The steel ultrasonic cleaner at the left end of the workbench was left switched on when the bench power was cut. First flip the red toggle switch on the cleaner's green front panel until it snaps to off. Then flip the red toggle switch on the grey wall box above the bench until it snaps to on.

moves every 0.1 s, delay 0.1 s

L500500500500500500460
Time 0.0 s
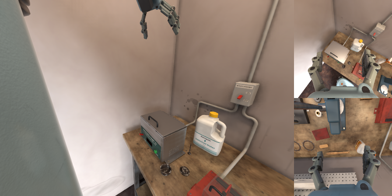C519 R651549244500600500449500586104e586519206 L515474358540567562587494450104e412431323

L500507502499498500460
L500519506498495500460
L501533510496492500460
L501545514494489500460
L500551515494487499460
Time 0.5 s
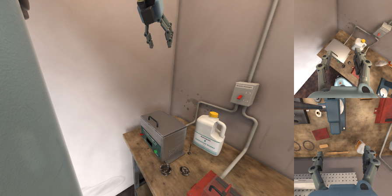C519 R651549244500600500449500586104e587519206 L516484361535570562590492458057e415434329

L498553514495486499460
R499499499 L496553512495487499465
L495552510495487498500
L493553509496487497500
L491553508496488497500
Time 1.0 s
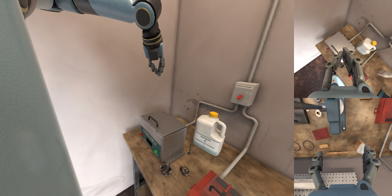C519 R651549244500600500449500586104e586519206 L514512368522575562597486482000e424448342

L489553507496488497500
L488553507496488497500
L487552506497489496500
L486552505497489495500
L484552504496489494500
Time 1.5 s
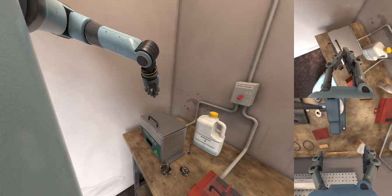C519 R651549244500600500449500586104e586519206 L508540372514578561598479504000e427464349

L482551505496490494500
L481551504496490493500e478553492
L480550505495490493500e484536493
L480549505495491492500e501502500
L480548507495492491500e507490504
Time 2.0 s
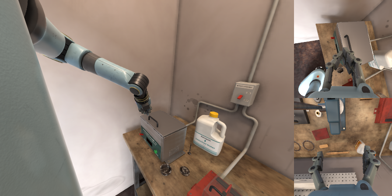C519 R651548244500600500449500586104e587519206 L499568375513581557591468525000e421485348

L480548509494491489500e500502500
L478546512494491488500e481526489
L477543515494492486500e472537480
L479540517494493485500e471539476
L482535519494493484500e477535477
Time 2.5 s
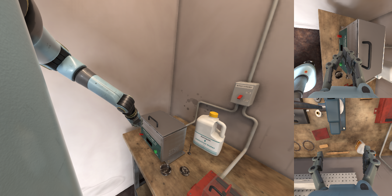C519 R651549244500600500449500586104e587519206 L487592381522583551578453542000e416492344

L485531519495493483500
L487525517496494483500
L488519514497496485500
L491512511498497489500
L494507508499497492500
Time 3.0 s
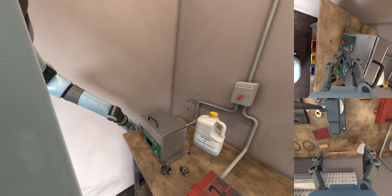C519 R651549244500600500449500586104e587519206 L480607390540579547558439554000e406507333

L498504504500498495500
L500502502
L500500501
hold
hold
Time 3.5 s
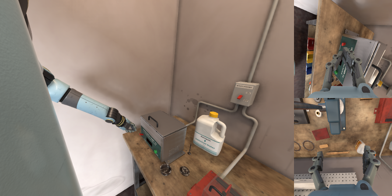C519 R651549244500600500449500586104e586519206 L478608392544577547553436556000e405511331

L501500501
L506505505501502499500
L511510510502505498500
L514513514502507497500
L515515515502507497500
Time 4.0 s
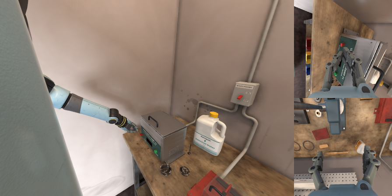C519 R651549244500600500449500586104e586519206 L482611395547575546554434552000e406518328

L515517515503507497500
L514518514503508497500
L513518512503508497500
L509516508
L504515503501501499500
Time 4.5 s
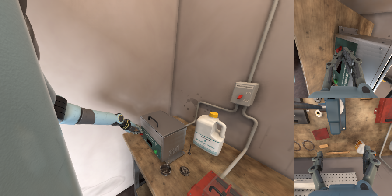C519 R651549244500600500449500586104e586519206 L490621402558570542556429542000e418535323

L499514500
L497514498
L496516498
L496513499
L492508496
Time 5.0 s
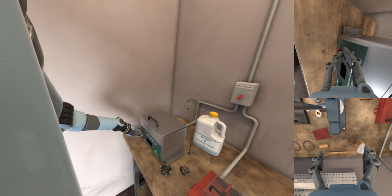C519 R651549244500600500449500586104e586519205 L490628402558570542556428542000e425542321

L486503492
L481501488
L482496489
L489497493
hold
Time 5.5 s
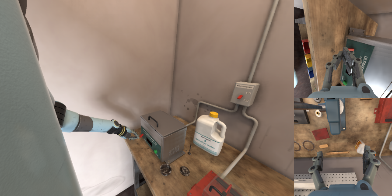C519 R651548244500600500449500586104e587519206 L482629397558570542556428542000e419540319

L500500500
hold
hold
L499499499
L500499499
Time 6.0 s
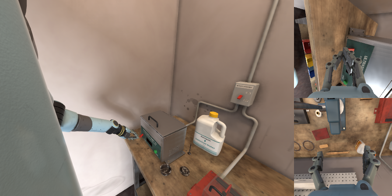C519 R651549244500600500449500586104e587519206 L482629397558570542556428542000e418539319

L503495492499502500500
L508490482498505500500
L513482471496508499500
L519476462494510499500
L522473457493511499500
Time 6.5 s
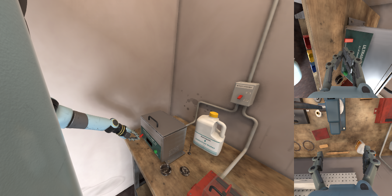C519 R651549244500600500449500586104e587519206 L486623388561571535559430540000e413535319

L524472455494511499500
L525473455494511499500
L526474455494510499500
L526474455494509498500
L527474455494509498500
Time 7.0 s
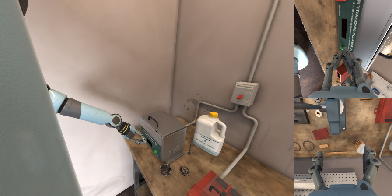C519 R651549244500600500449500586104e586519206 L498609365567573516565433536000e405520324

L527474456495508497500
L528473457495508495500
L530471460496507494500
L533470463498506493500
L537468470500504492500
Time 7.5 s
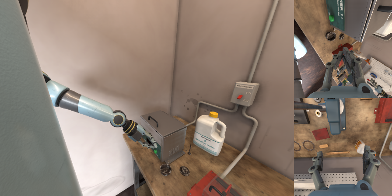C519 R651549244500600500449500586104e586519206 L512595344573568501564431533000e404514328

L540467479501502491500
L544468491503500491500
L546471501505497492500
L547474509505495492500
L548476514506495493500
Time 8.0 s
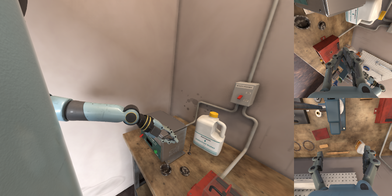C519 R651549244500600500449500586104e587519206 L535579338582557505553420529000e409530320

L548478516505494494500
L548479517505493495500
L548480518504493496500
L548481518504493497500
L548482518504493497500
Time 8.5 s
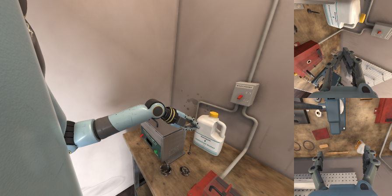C519 R651549244500600500449500586104e586519206 L560568347586548519542414527000e435554309

L548483518504493497500
L548483519504494498500
L548484519504493499500
L548485519505493500500
L548486519505493500500
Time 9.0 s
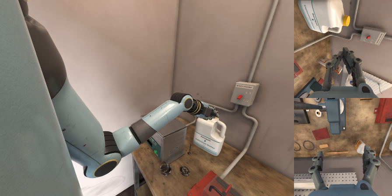C519 R651549244500600500449500586104e586519206 L586558356584543532536410526000e469560302

L548486519505493501500
L548487518505493501500
L544488516504494501500
L537490513504495501500
L527492510503496501500
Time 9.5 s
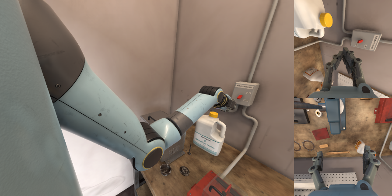C519 R651549244500600500449500586104e586519206 L612551365580541544535409523000e498551301

L518495507502497501500
L510497504502498501500
L503499503
L500500501
hold
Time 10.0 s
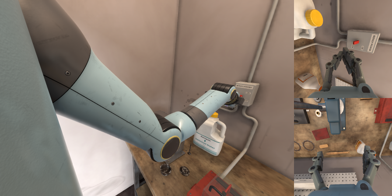C519 R651549244500600500449500586104e586519206 L619549368577541548535409521000e508544301

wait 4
L498500500
hold
L499499500
hold
hold
L508504507500500498500
